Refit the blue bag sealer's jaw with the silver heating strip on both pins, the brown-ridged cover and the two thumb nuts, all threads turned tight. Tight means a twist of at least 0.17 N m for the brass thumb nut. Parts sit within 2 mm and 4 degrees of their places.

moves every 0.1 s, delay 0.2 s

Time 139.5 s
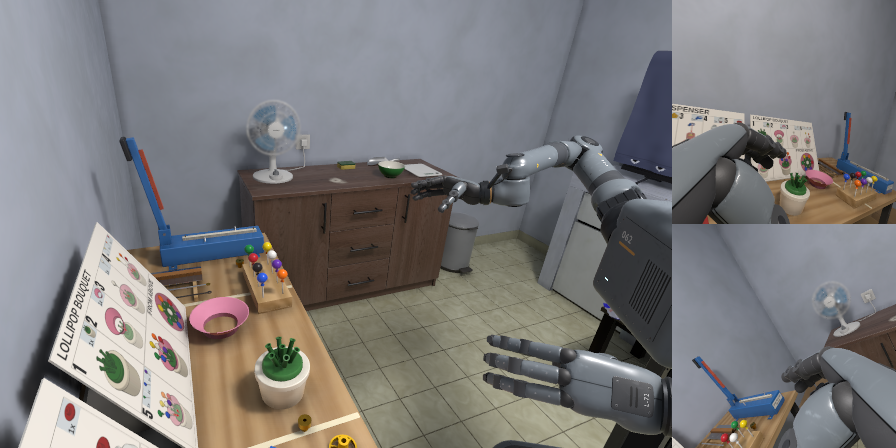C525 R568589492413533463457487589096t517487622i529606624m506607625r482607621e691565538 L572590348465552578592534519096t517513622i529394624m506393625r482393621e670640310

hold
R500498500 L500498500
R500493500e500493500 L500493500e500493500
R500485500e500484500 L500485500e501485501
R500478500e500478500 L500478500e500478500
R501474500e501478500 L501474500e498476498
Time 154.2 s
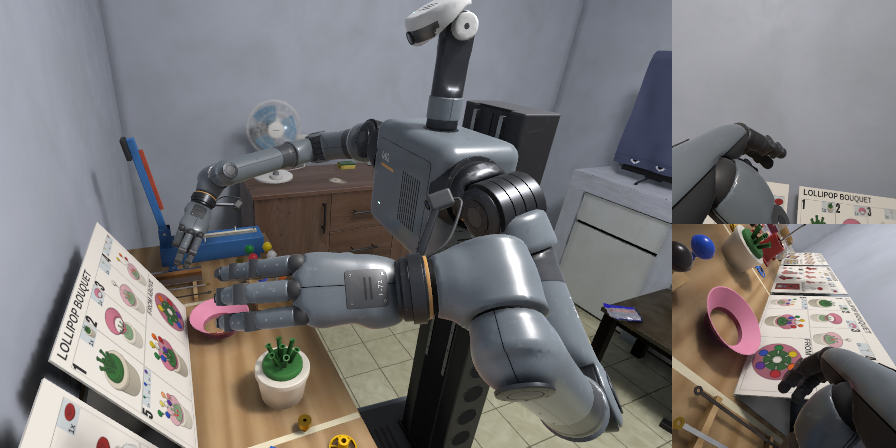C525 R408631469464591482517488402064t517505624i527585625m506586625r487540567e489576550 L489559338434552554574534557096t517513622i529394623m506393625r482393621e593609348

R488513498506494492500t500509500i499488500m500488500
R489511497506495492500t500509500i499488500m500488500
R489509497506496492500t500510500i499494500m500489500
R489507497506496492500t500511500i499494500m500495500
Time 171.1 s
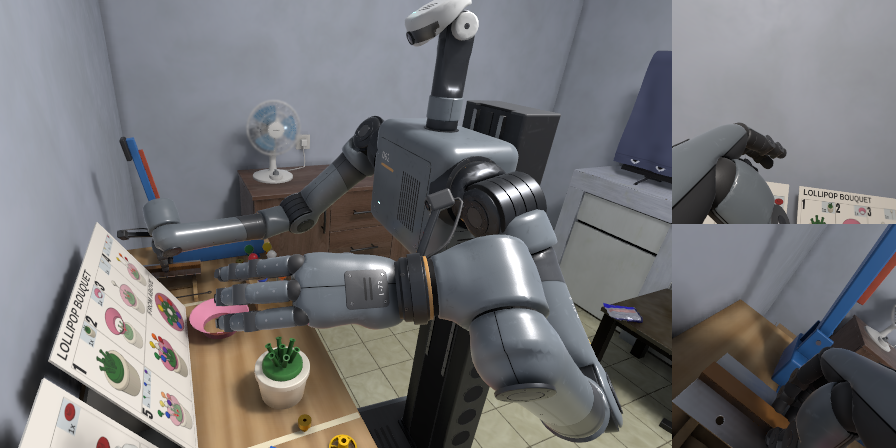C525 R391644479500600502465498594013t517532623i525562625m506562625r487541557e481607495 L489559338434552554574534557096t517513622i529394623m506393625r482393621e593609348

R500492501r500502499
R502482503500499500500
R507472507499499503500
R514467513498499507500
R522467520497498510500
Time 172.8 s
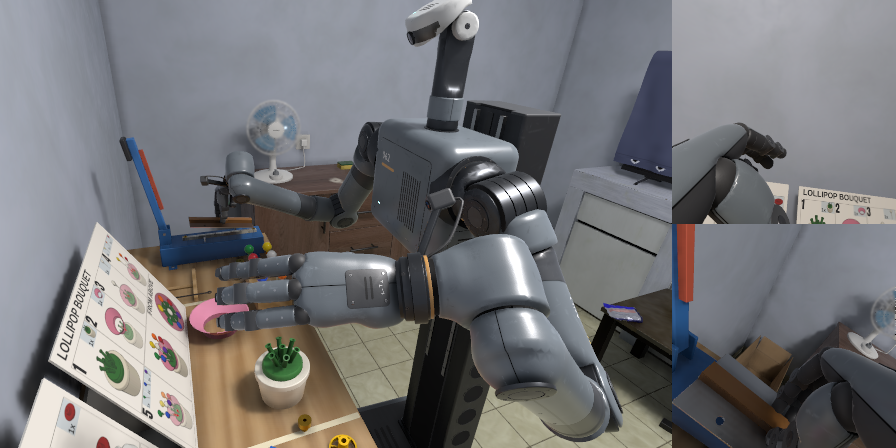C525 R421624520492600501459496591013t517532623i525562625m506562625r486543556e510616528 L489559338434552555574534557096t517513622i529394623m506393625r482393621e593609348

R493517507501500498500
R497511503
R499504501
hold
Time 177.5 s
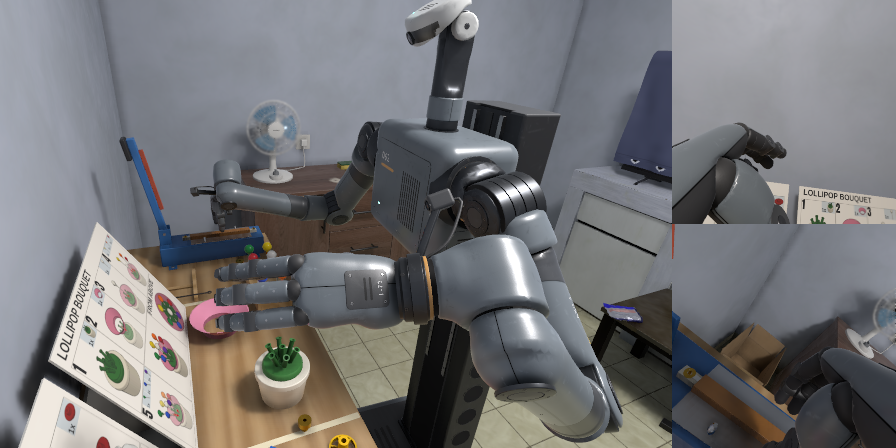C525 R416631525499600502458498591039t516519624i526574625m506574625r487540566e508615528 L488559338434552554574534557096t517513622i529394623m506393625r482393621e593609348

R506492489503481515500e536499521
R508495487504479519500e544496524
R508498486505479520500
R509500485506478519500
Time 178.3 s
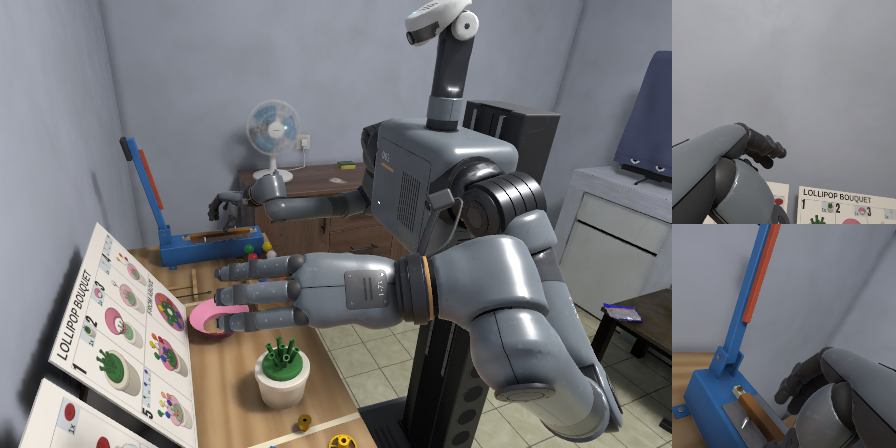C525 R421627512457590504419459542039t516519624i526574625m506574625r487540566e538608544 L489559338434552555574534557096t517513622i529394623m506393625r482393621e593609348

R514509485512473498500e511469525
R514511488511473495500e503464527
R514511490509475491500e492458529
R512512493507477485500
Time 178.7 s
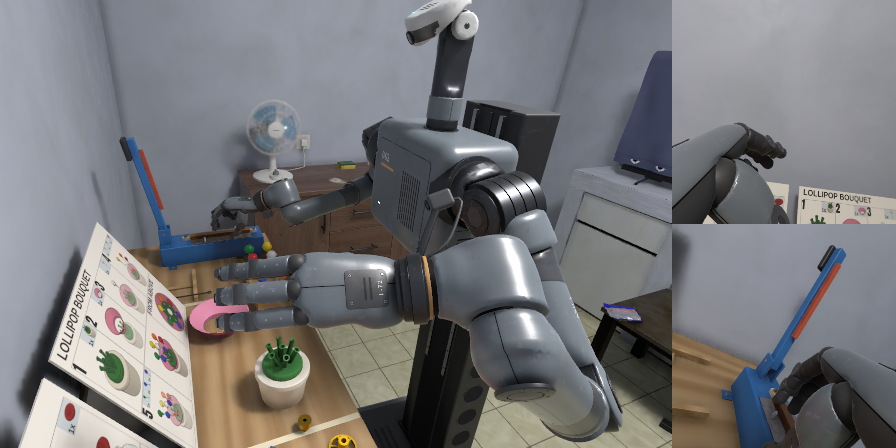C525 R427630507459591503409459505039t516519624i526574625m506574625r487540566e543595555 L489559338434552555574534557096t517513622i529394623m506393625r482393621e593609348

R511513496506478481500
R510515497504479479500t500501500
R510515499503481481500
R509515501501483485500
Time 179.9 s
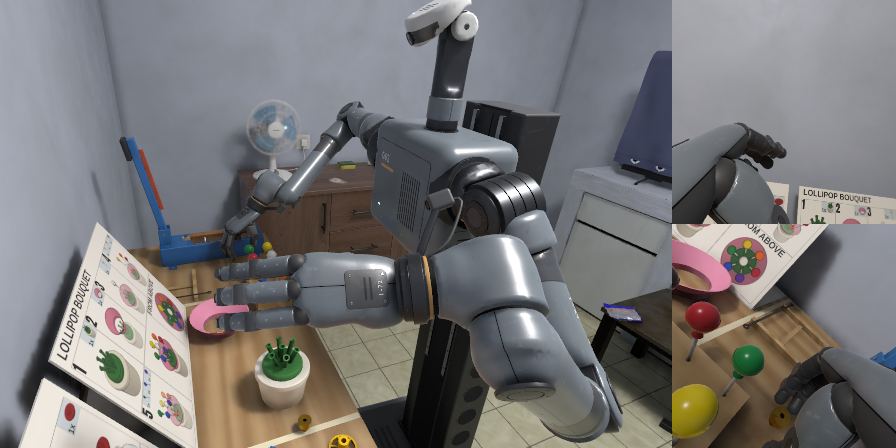C525 R437645505500600500415500448038t517520624i526574625m506574625r487540566e518553567 L489559338434552554574534557096t517513622i529394623m506393625r482393621e593609348

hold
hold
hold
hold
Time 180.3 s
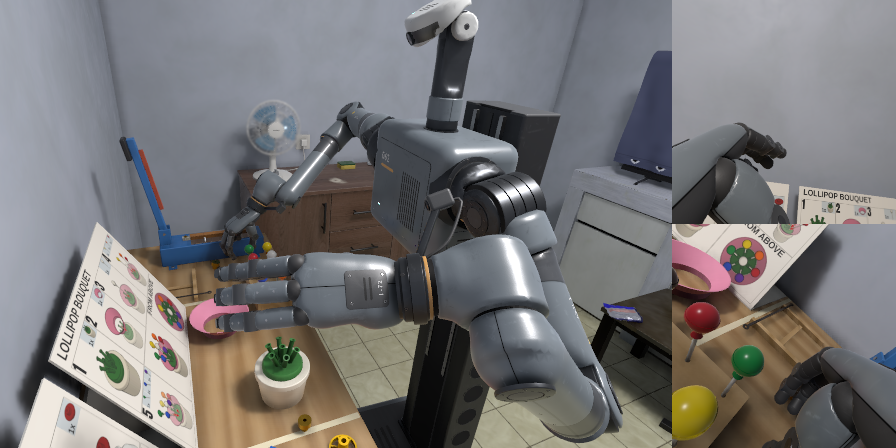C525 R437645505500600500415500448038t517520624i526574625m506574625r487540566e518553567 L489559338434552554574534557096t517513622i529394623m506393625r482393621e593609348

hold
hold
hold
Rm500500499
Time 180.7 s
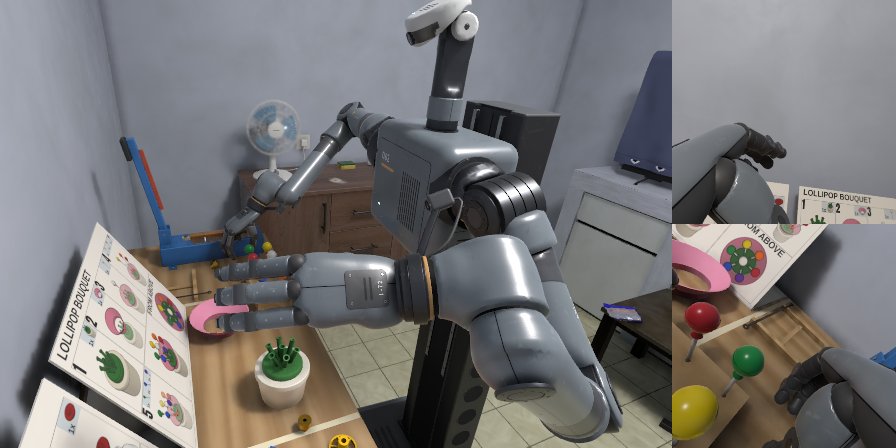C525 R437645505500600500415500448038t517520624i526574625m506574625r487540566e518553567 L489559338434552554574534557096t517513622i529394623m506393625r482393621e593609348

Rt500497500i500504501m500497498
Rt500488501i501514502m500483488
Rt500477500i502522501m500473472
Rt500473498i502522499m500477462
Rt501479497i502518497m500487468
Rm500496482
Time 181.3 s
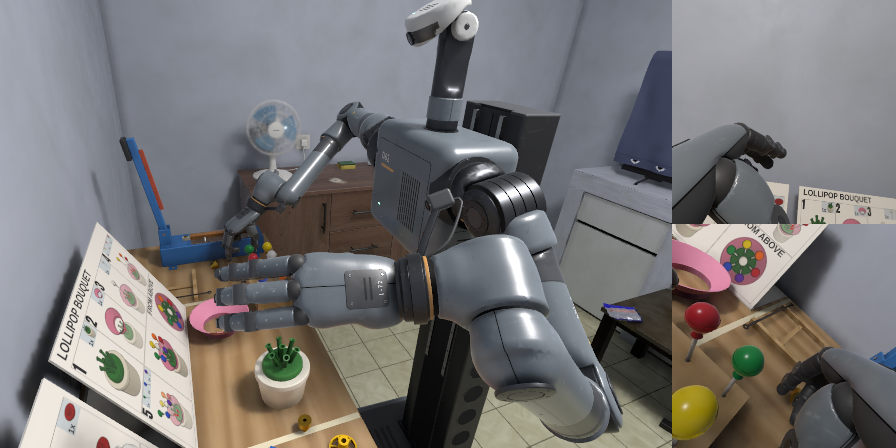C525 R437645505500600500415500448056t516499624i528596626m506548597r487540566e518553567 L489559338434552554574534557096t517513622i529394623m506393625r482393621e593609348

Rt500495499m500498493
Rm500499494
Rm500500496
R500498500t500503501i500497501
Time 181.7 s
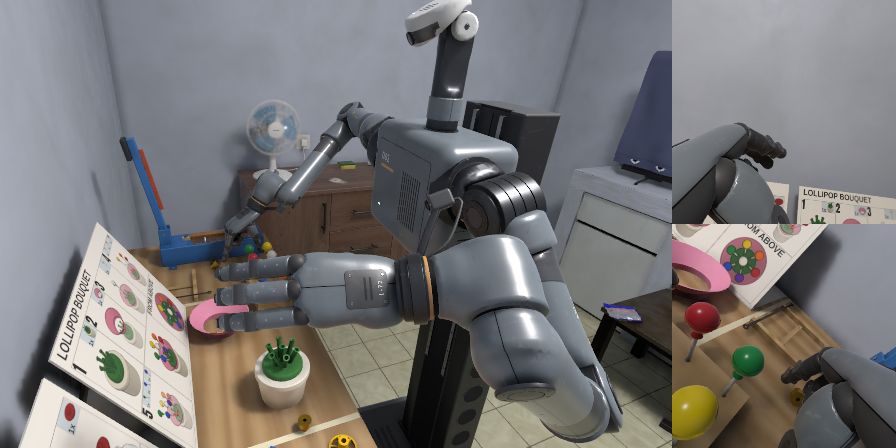C525 R437645505500600500415500448070t517487622i529604624m506543578r487540566e518553567 L489559338434552554574534557096t517513622i529394623m506393625r482393621e593609348

R497491500500504500500t500508502i499492501
R494484501499508500500t500513502i499488501
R490484501498513500500t500511501i499490500
R487488500497517500500t500511500
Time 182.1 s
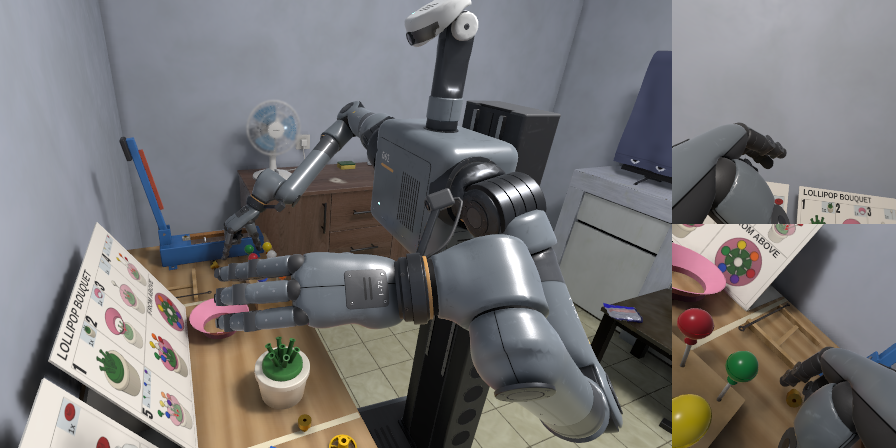C525 R436642505500600499412500453058t517495624i528595627m506544575r487540566e519553567 L489559338434552554574534557096t517513622i529394623m506393625r482393621e593609348

R484493498497519499500t500509500i500494499e499522499
R484496497497520499500t500510499i499491499e494521497
R484497496497520499500t500510500i499490500e494525496
R485498495497519499500t500510500i499489500e494528495
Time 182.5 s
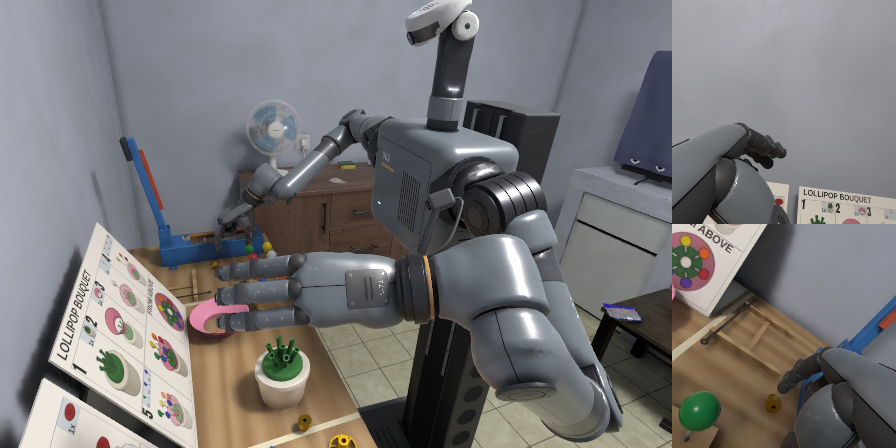C525 R429638504501600495402499478040t517508624i527585625m506544575r487540566e519561567 L489559338434552554574534557096t517513622i529394623m506393625r482393621e593609348

R487499495498519500500t500510500i499489500e492527493
R488499495498520500500i500495500
R488500495498520500500t500497500
R489500494499519500500t500503499i499491498m500500498r500500499
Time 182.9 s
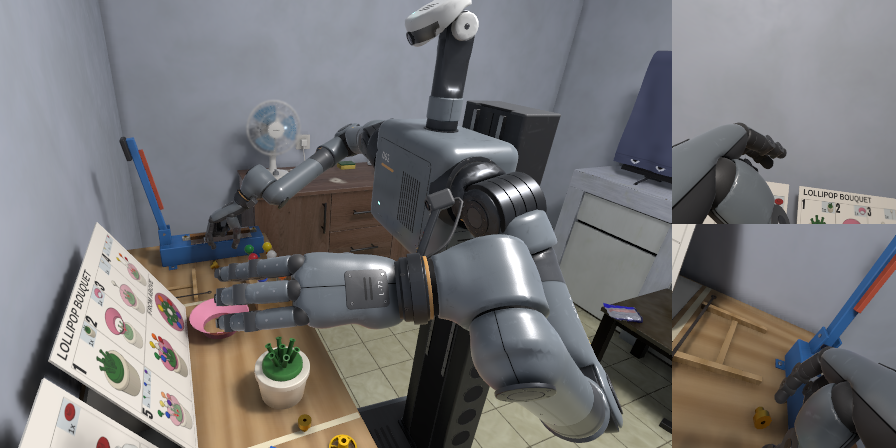C525 R423637502499599490401500511022t517520624i526573625m506544575r487540566e516572564 L489559338434552554574534557096t517513622i529394623m506393625r482393621e593609348

R491500494499519500500t499500500i500497500m500500499r500500501
R493501495499520500500t500503500i500497500r500500501
R494501497499520500500t500511498i499492498m500500498r500500498
R495501497499519501500t500501500i500501500m500500501r500501500
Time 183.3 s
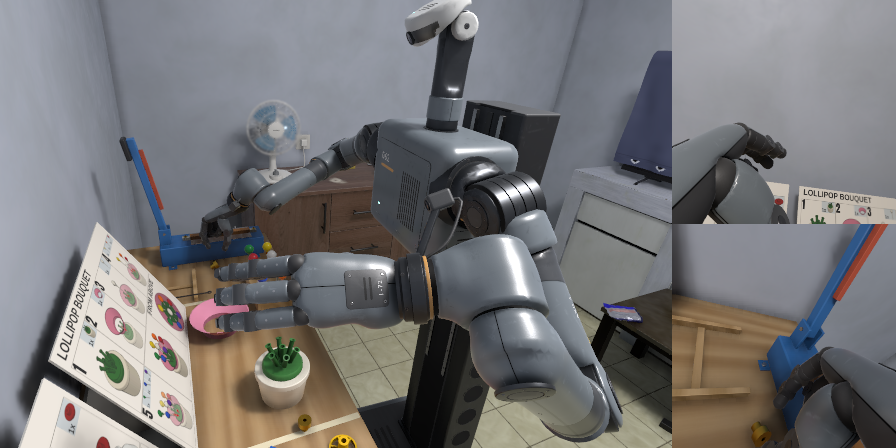C525 R419638500496599489407501536020t517520624i526569625m506544574r487540567e511583559 L489559338434552554574534557096t517513622i529394623m506393625r482393621e593609348

R497501498500519501500t500500501r500500501
R499502499500520501500t500497501r500500501e490515486
R500502500500520502500t500499500
R502504502500519502500i500501500
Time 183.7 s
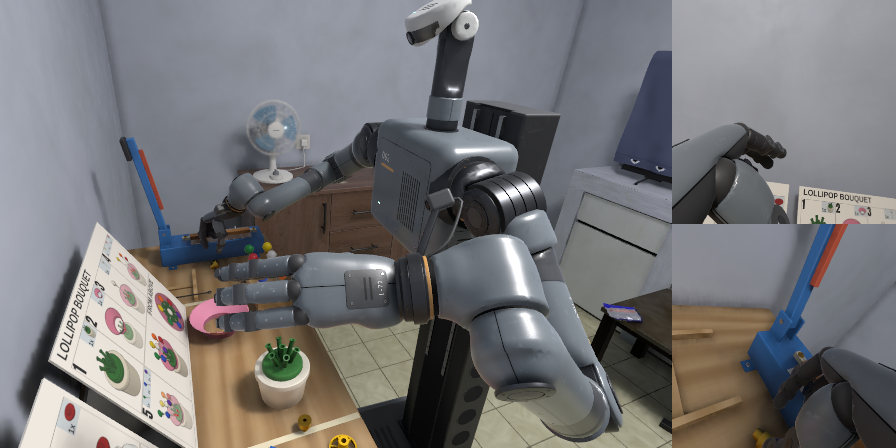C525 R418638499491599490424500565018t517522624i526570625m506544575r487540567e507591553 L489559338434552554574534557096t517513622i529394623m506393625r482393621e593609348

R504505503499518501500
R504506504499516501500
R503508504500512501500
R502509503500508500500
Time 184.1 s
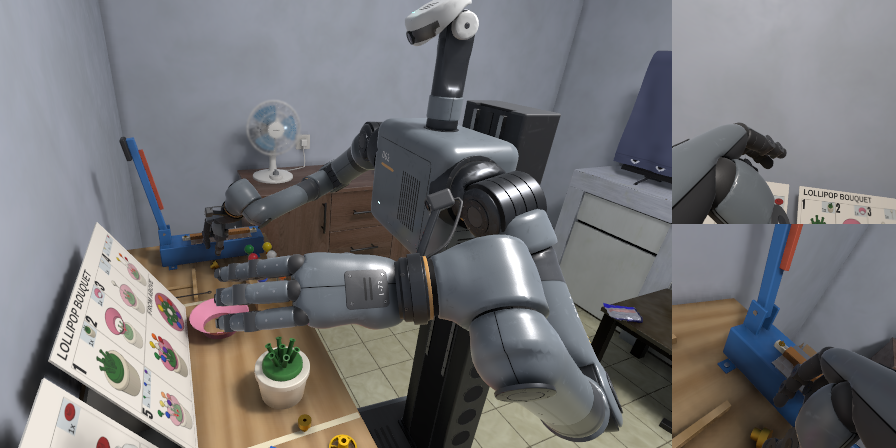C525 R419641500487599492442499582018t517522623i526570625m506544575r487540567e506597548 L489559338434552554574534557096t517513622i529394623m506393625r482393621e593609348

R502507501
R501503501500501500500
R500500500
hold
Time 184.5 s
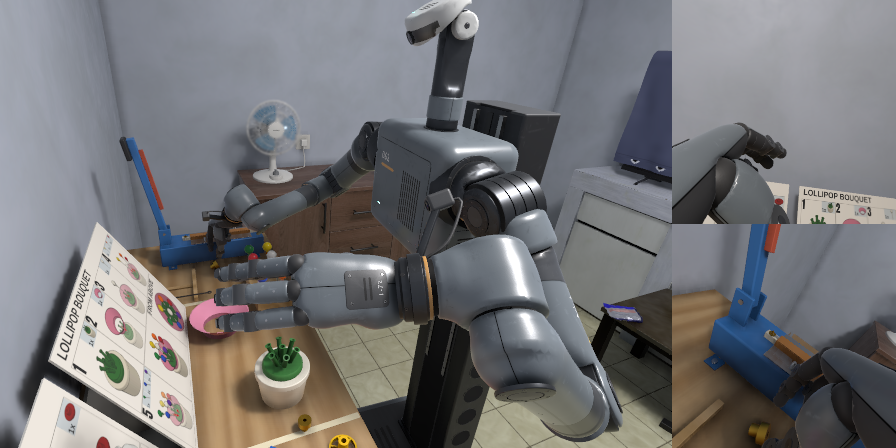C525 R420643501486599492447499585018t517522623i526570625m506544575r487540567e506599546 L489559338434552554574534557096t517513622i529394623m506393625r482393621e593609348

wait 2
R500501500
R500503501
R500505501
R500506501
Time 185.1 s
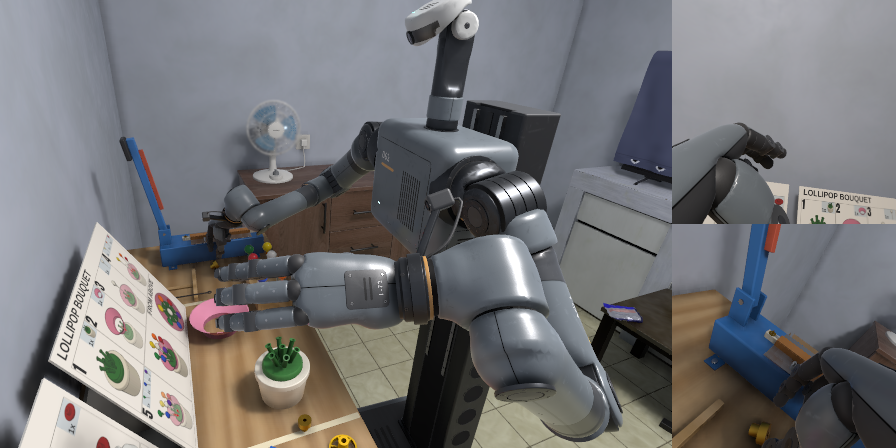C525 R420644501486599493446499584018t517522623i526570625m506544575r487540567e506599546 L489559338434552554574534557096t517513622i529394623m506393625r482393621e593609348

R500506501
R500506501
R500506501e500498502
R501506501
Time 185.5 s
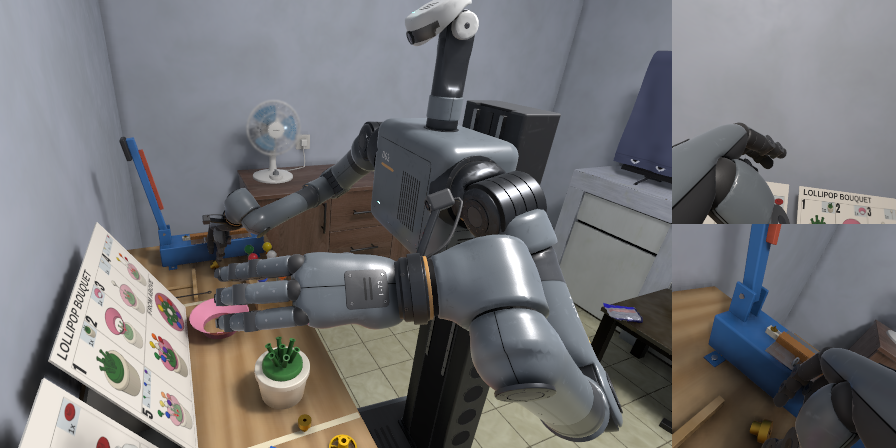C525 R419646501486599492446499584018t517522623i526570625m506544575r487540567e506600546 L489559338434552554574534557096t517513622i529394623m506393625r482393621e593609348

R500505501
R500506500
R500506500
R500506500
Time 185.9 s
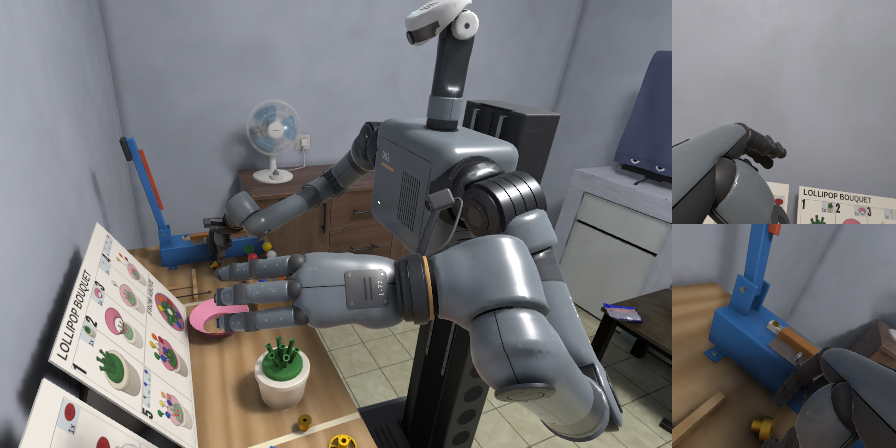C525 R420648502486599493446499584018t517522623i526570625m506544575r487540567e506600546 L489559338434552554574534557096t517513622i529394623m506393625r482393621e593609348

R500506501
R500506501
R500505500
R500505500
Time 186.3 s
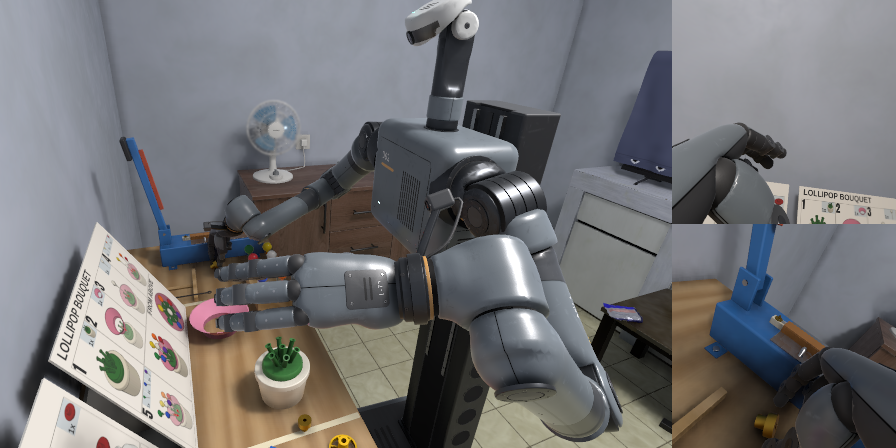C525 R420651502486599493446499584018t517522623i526570625m506544575r487540567e507600546 L489559338434552554574534557096t517513622i529394623m506393625r482393621e593609348

R500506500
R500506500
hold
hold
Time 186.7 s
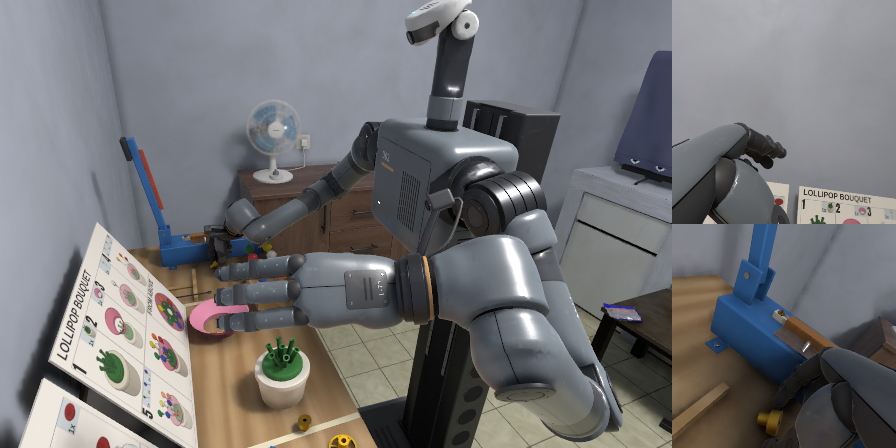C525 R419654502486599493446499584018t517522623i526570625m506544575r487540567e507601545 L489559338434552554574534557096t517513622i529394623m506393625r482393621e593609348

hold
Rt500505500i500496500
hold
Ri500496500
Rt500504500i500496500
Ri500496500
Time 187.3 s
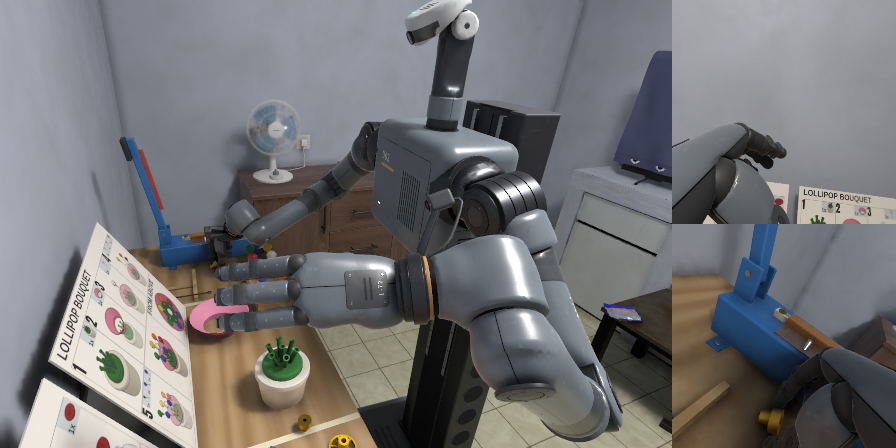C525 R419654502486599493446499584012t517527623i525567625m506544575r487540567e507601545 L489559338434552554574534557096t517513622i529394623m506393625r482393621e593609348

Rt500503500i500495500
Ri500497499
Rt501508498i499492497m500500497r500500498
Rt502514496i499487495r500500497
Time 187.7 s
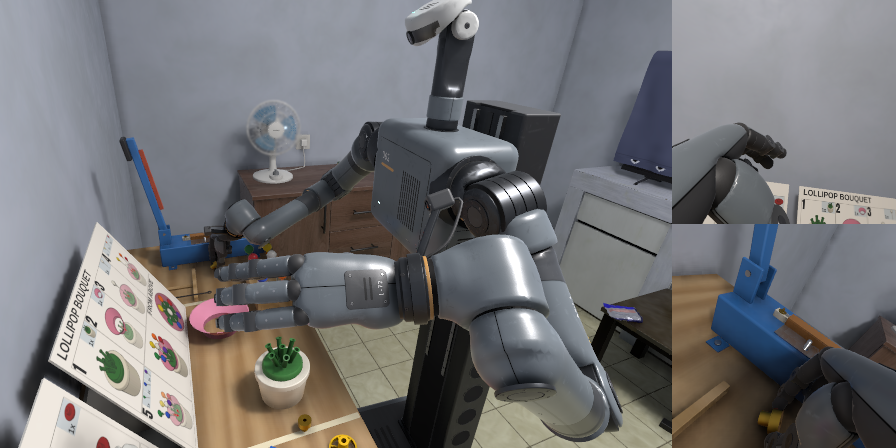C525 R419654502486599493446499584010t516528624i525564625m506544575r487540567e507601545 L489559338434552554574534557096t517513622i529394623m506393625r482393621e593609348

Rt502515495i499487495m500500497r500500497
R500499500t503515496i499486496m500500497r500500497
R500496500m500500497r500500497
R500493500m500500497r500500497
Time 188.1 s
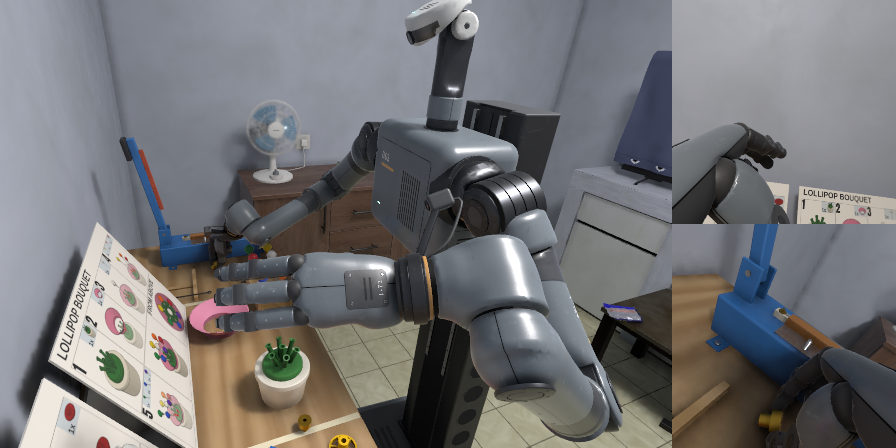C525 R419654502486599493446499584007t515530623i525563624m506544571r487540563e507601545 L489559338434552554574534557096t517513622i529394623m506393625r482393621e593609348

R500491501i499486495m500500497r500500497
R500489501
R500486500m500500497r500501497
R500488500
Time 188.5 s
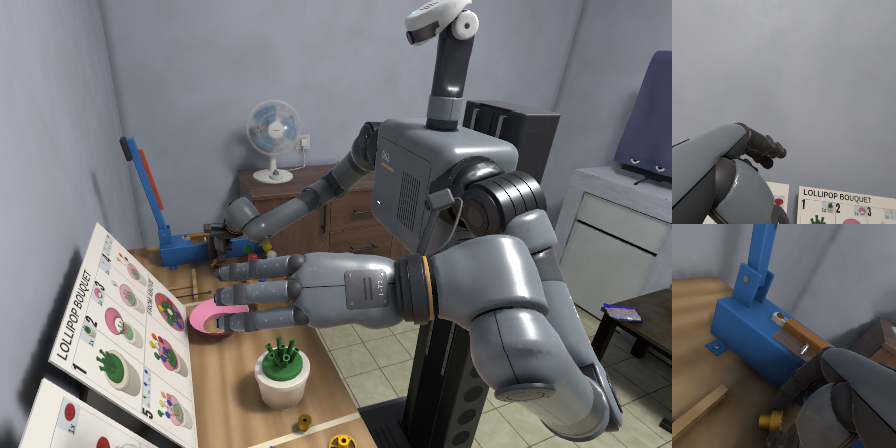C525 R419650502486599492446499584007t515530623i525563625m506544568r487540559e507600546 L489559338434552554574534557096t517513622i529394623m506393625r482393621e593609348

Rm500500497
Rt505514496m500501498r500501499
hold
hold
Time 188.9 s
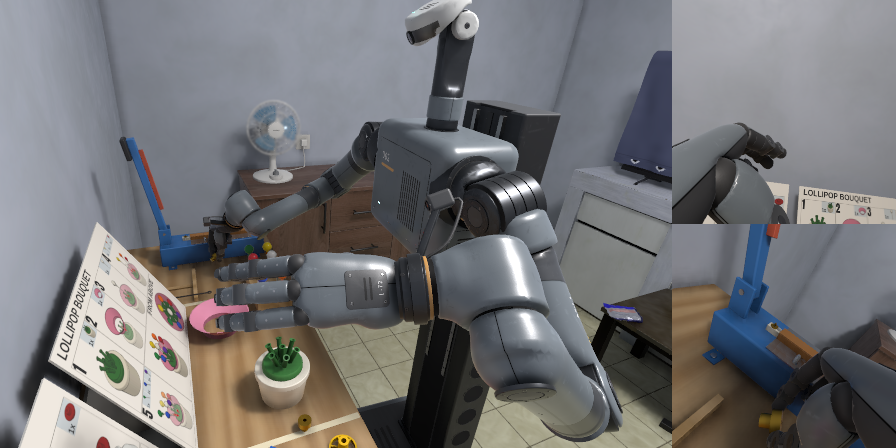C525 R419647502486599493446499584007t515530623i525563625m506544565r487541557e507600546 L489559338434552554574534557096t517513622i529394623m506393625r482393621e593609348

R501493498e497497502
R502481496e495495502
R500470493e492495501
R498462491500499500500e489494498
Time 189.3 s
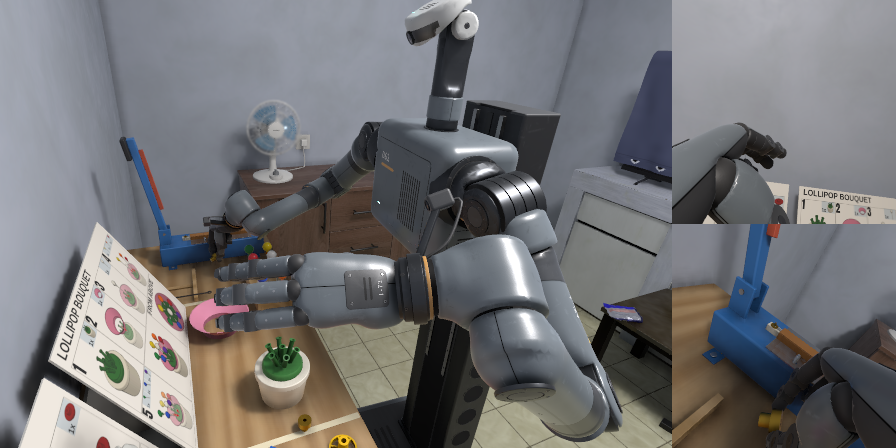C525 R420645501486599492446499584008t516530623i525563625m506545564r487542557e506599547 L489559338434552554574534557096t517513622i529394623m506393625r482393621e593609348

R490463499e488492499
R480470513501499500500e489489503
R477479521505497498500e487486504
R480487520511494494500
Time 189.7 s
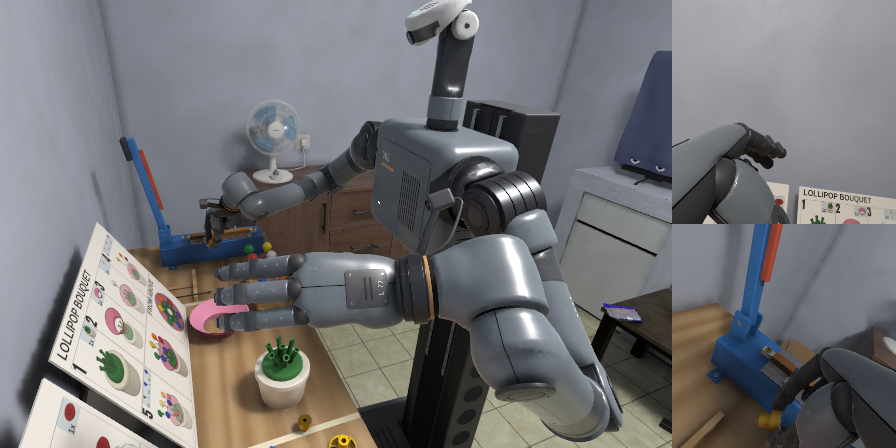C525 R417630500486599492446499584008t516530623i525563625m506545564r487542557e501595547 L489559338434552554574534557096t517513622i529394623m506393625r482393621e593609348

R485493514516491491500
R490497509519490490500
R492498506520490489500
R493500505520489489500
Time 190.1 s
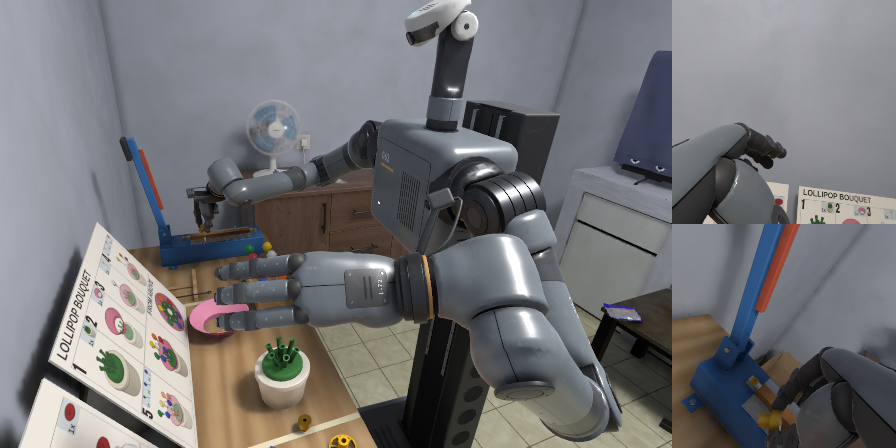C525 R409625509498599513435489575008t516530623i525563625m506545564r487542557e493589546 L489559338434552554574534557096t517513622i529394623m506393625r482393621e593609348

R495501504520489489500
R496502503520489489500
R497502502520489489500
R497503501519489489500
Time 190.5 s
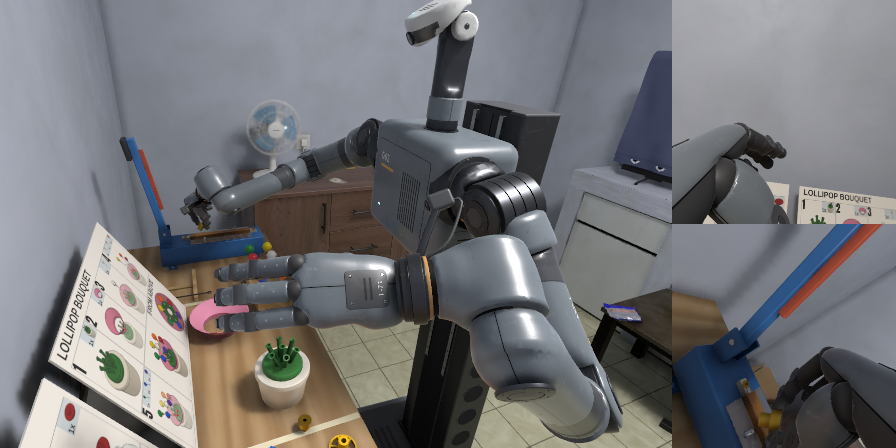C525 R408625512510592538423482562008t516530623i525563625m506545564r487542557e485585542 L489559338434552554574534557096t517513622i529394623m506393625r482393621e593609348

R498504501519490489500
R499505501519489489500
R500507500518489489500
R501508499517491490500
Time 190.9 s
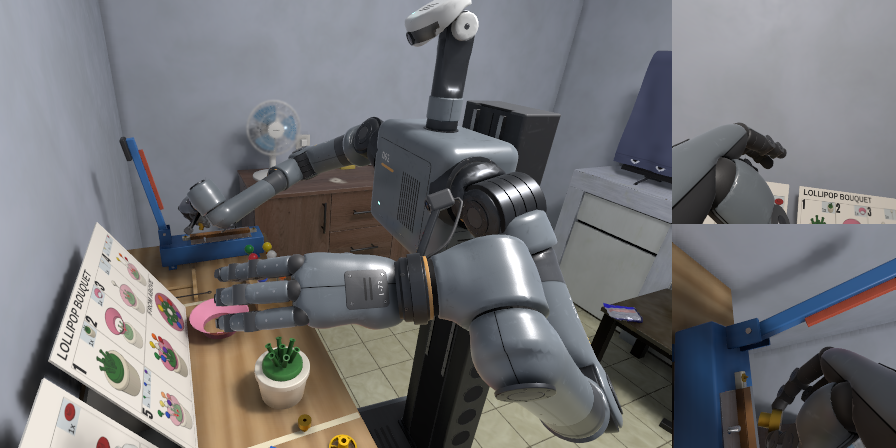C525 R407626513516575565412482543008t516530623i525563625m506545564r487542557e481583538 L489559338434552554574534557096t517513622i529394623m506393625r482393621e593609348

R501510499512494493500e494499493
R500514499506496497500
R500512500
hold
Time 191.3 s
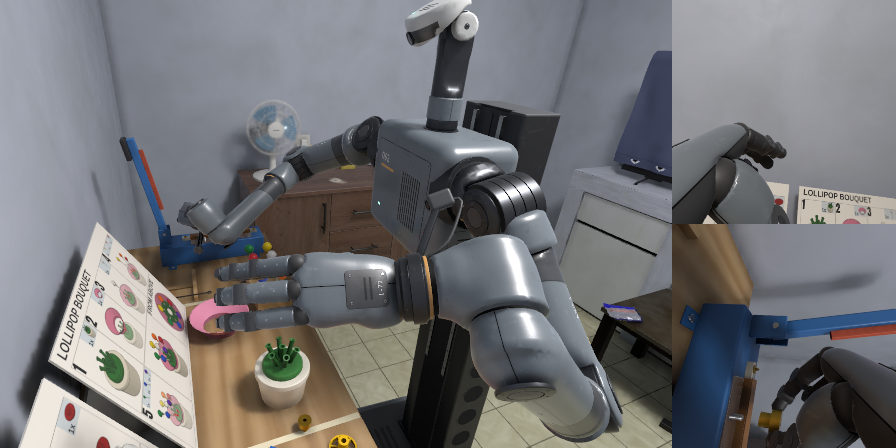C525 R407629514516557580405486529008t516530623i525563625m506545564r487542557e478583536 L489559338434552554574534557096t517513622i529394623m506393625r482393621e593609348

hold
R501500500
hold
R500501500501500499500
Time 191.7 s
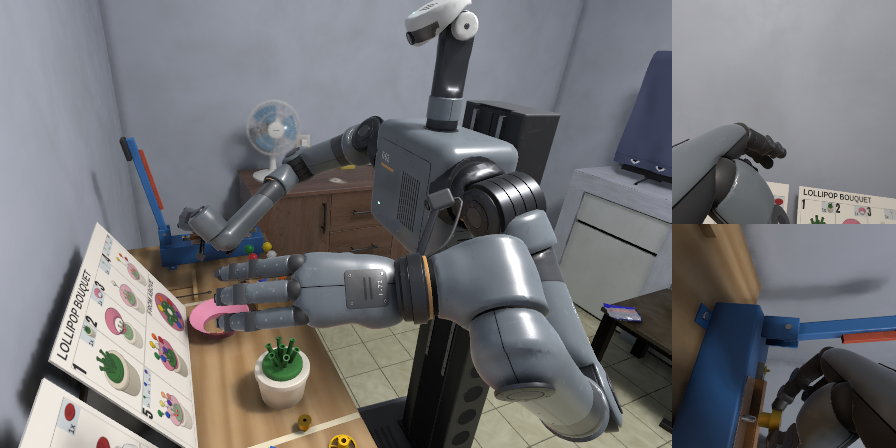C525 R407632514515557581405486528008t516530623i525563625m506545564r487542557e478584535 L489559338434552554574534557096t517513622i529394623m506393625r482393621e593609348

R500502500503500497500
R500503499
R500503499
R500504500
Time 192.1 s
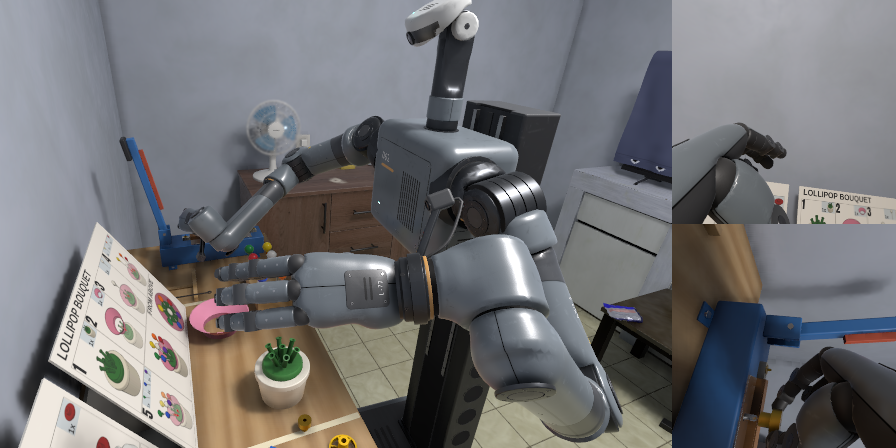C525 R407632514517554582405488527008t516530623i525563625m506545564r487542557e478584534 L489559338434552554574534557096t517513622i529394623m506393625r482393621e593609348

R501505501
R500505500
R500505500
R500504500
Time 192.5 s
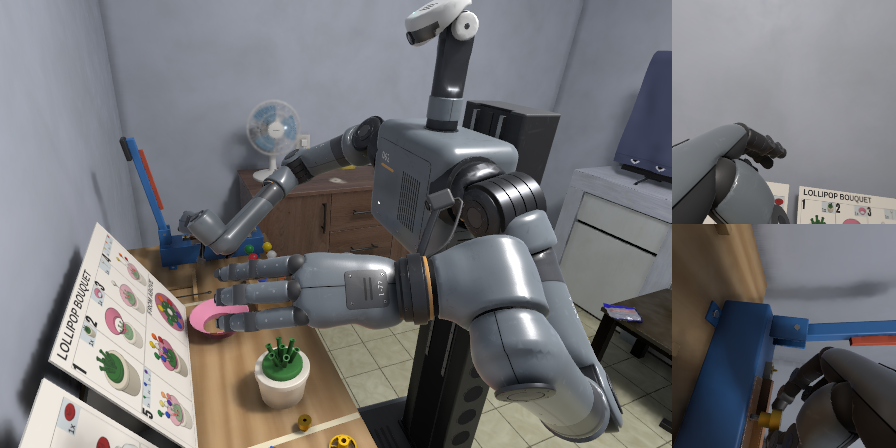C525 R407634514517554582405488527008t516530623i525563625m506545564r487542557e478585534 L489559338434552554574534557096t517513622i529394623m506393625r482393621e593609348

hold
hold
hold
hold
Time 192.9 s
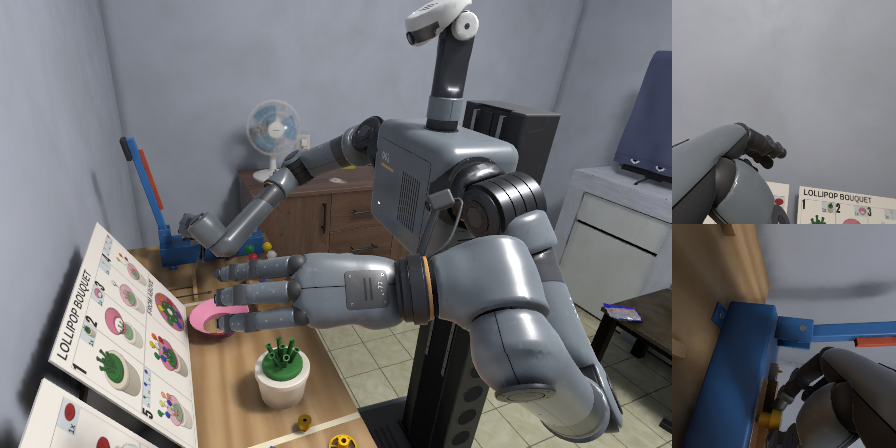C525 R407636513517554582405488527008t516530623i525563625m506545564r487542557e478586534 L489559338434552554574534557096t517513622i529394623m506393625r482393621e593609348

Rm500500499r500501500
Rt502507498i499493498
R500500500t500499500i500501500m500500501r500499500
Rm500500501r500499500
Rt500498500i500501500
R501499500t500498500i500502500
R500497500t500497500i500503500
R500489498t501495500i501506500m500499504r500499504
R499481496499499499500m500499507r500498506
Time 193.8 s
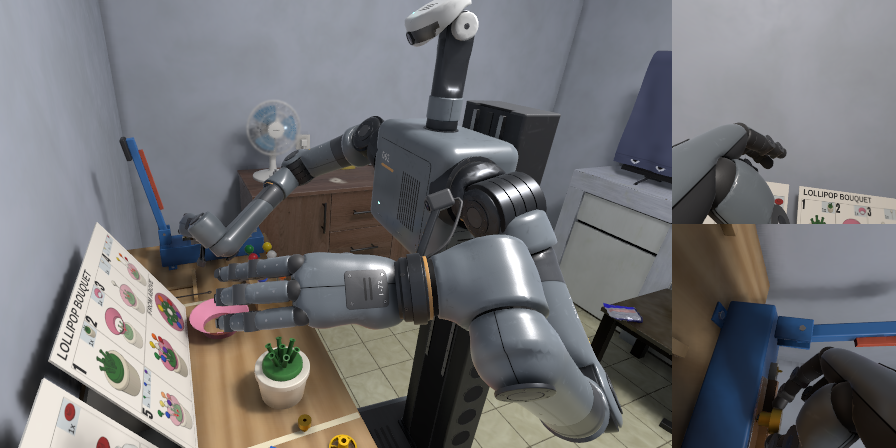C525 R407635513517554582405488527014t516526623i525567625m506545564r487542557e478586534 L489559338434552555574534557096t517513622i529394623m506393625r482393621e593609348

R501480497493493498500i500503500m500499507r500498506
R503484500487487496500m500500506r500500506
R505490503483483494500m500500504r500500504
R505493504481480493500e523465538
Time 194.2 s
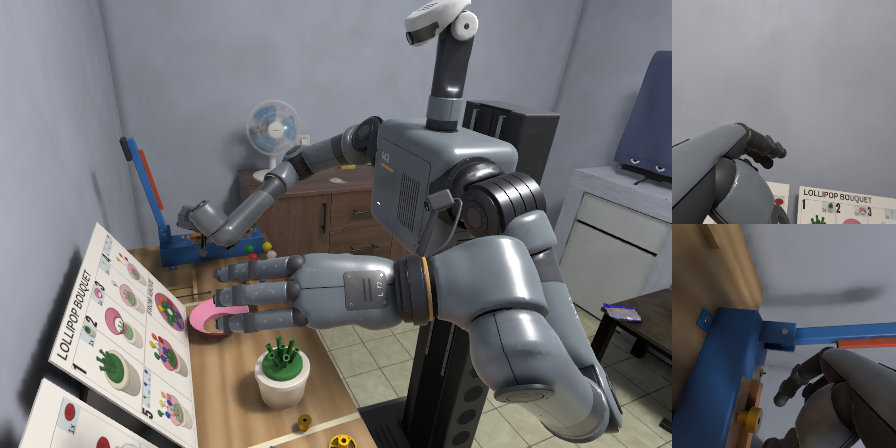C525 R407628512509564576401495516018t517522623i526571625m506544573r487540565e481581540 L488559338434552555574534557096t517513622i529394623m506393625r482393621e593609348

R505496505480479493500r500500501e527460537
R505497505480479493500m500500501e529455533
R505497505480480493500
R504497506480480493500
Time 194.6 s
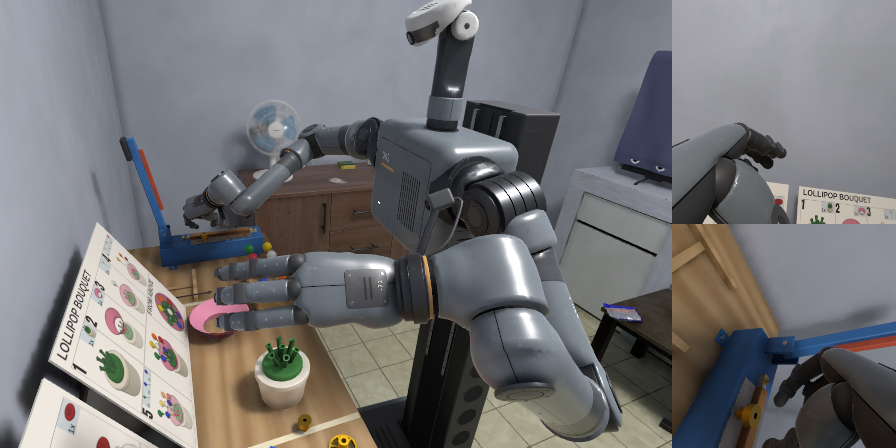C525 R409627513497581559401504489019t517522623i526571625m506544574r487540566e492565555 L489559338434552555574534557096t517513622i529394623m506393625r482393621e593609348

R503498506481481493500
R503498505482483494500
R501498505486487495500
R500499504490490497500
